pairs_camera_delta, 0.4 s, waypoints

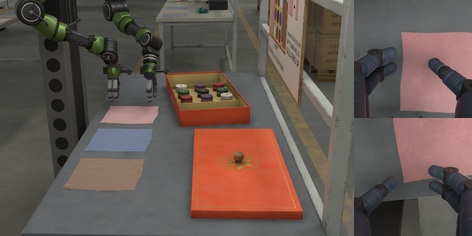R -272 -97 2119, 2 94 34, -9 34 -94, 43, tips 0 -30 145, 12 29 146, -12 29 146. L -114 -95 2105, 2 94 35, -9 35 -93, 43, tips 0 30 146, 12 -30 147, -12 -29 147. Base. Camera 1480, -2 -94 -34

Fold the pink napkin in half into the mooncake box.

R: position x=+0 y=+25 z=+9 rotation rx=-0.4 ry=+0.1 rz=-0.3 grip=+1 thumb thumb_x=+0 thumb_y=+0 thumb_z=+0 index index_x=+0 index_y=+0 index_z=+0 middle middle_x=+0 middle_y=+0 middle_z=+0 | L: position x=+0 y=+25 z=+8 grip=-1 thumb thumb_x=+0 thumb_y=+0 thumb_z=+0 index index_x=+0 index_y=+0 index_z=+0 middle middle_x=+0 middle_y=-1 middle_z=+0 | base forward=+0 left=+0 turn_left=+0.0
